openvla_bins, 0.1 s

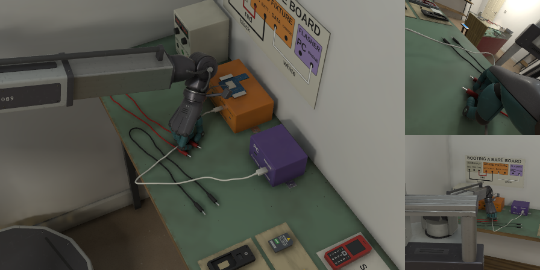R -27 30 1504, 14 71 69, -60 61 -52, 5, tips 17 31 104, 18 65 105, 6 36 86, -8 31 78, -18 32 70. Camera 1994, -1 -66 -75

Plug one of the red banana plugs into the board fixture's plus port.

128 128 128 128 128 128 0 128 128 128 128 127 128 128 128 128 128 128 128 128 128 128
